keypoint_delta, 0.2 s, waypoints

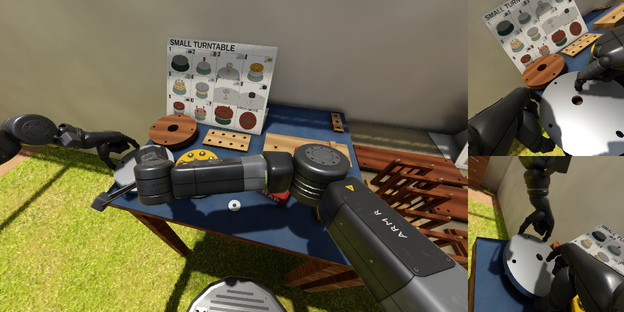R -246 423 303, -17 95 28, -51 -32 80, 50, tips 8 1 123, 15 89 124, 6 43 74, -10 41 66, -21 39 59. L -358 433 362, 18 98 -8, -42 0 -91, 50, tips 6 -6 124, 11 -99 124, 6 -43 68, -10 -40 60, -21 -40 54. Base. Head 6 40. Camera 465, -1 76 65, 100 1 0

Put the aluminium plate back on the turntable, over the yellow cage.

R498490502487494517505502491t506521497i500500500m500500500r500500500l500500500 L509494495507499511497499484t509494501i504515503m500500497r500499498l500499498 B500500500
